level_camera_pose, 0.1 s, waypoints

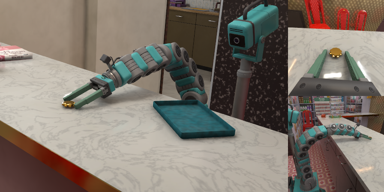R -197 384 1109, -72 36 -60, -64 0 77, 55. Camera 1247, 2 30 95, 100 -7 0
R451596527428536440436500577055

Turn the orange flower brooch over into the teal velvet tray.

R451596527428536440436500577041
